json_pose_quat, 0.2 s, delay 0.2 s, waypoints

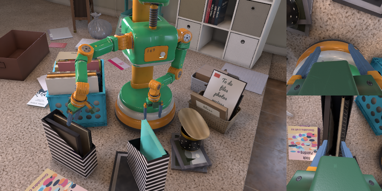R 317 -482 339, -20 -28 -94, -67 74 -7, 38. L 226 -31 183, 0 0 -100, 0 -100 0, 80. Camera 1236 -441 1159, -76 26 -60, 29 95 4
{"right": {"position": [0.317, -0.482, 0.339], "rotation": [0.148, 0.350, -0.920, 0.096], "gripper": 0.038}, "left": {"position": [0.226, -0.031, 0.183], "rotation": [0.001, -1.000, 0.000, 0.001], "gripper": 0.080}}

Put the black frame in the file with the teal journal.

{"right": {"position": [0.329, -0.502, 0.345], "rotation": [0.101, 0.351, -0.922, 0.125]}, "left": {"position": [0.226, -0.031, 0.184], "rotation": [0.001, -1.000, 0.000, 0.000]}}
